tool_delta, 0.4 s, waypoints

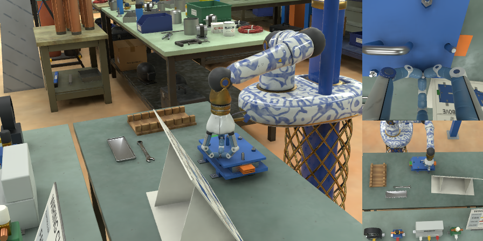R 94 640 1271, -1 100 -1, -15 -1 -99, 7, tips 0 -10 132, 10 6 132, -12 6 133. Base. Camera 703, -2 37 93, 100 5 0

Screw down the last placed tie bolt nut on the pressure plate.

R504499502500501514504t500496500i502501500m498500500 B500500500
